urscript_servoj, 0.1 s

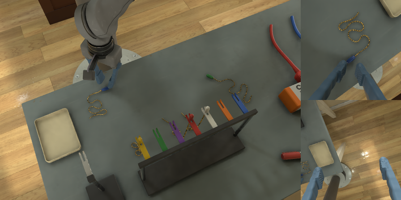R joints 97 7 70 75 32 142 65, 460 -624 287, 0 0 -100, -42 -91 0, 124. L joints 89 -21 -105 57 -106 87 -12, 469 -246 32, -2 -7 -100, -90 -44 5, 20. Camera 882 -420 732, -35 30 -89, 66 76 0
servoj([1.6979, 0.1254, 1.2274, 1.3097, 0.5648, 2.4765, 1.1429]) # right
rq_move(0) # right
servoj([1.5547, -0.3645, -1.8395, 0.9970, -1.8464, 1.5169, -0.2170]) # left
rq_move(214) # left

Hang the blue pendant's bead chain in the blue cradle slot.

servoj([1.5442, -0.3704, -1.8312, 0.9661, -1.8019, 1.4606, -0.6570]) # left
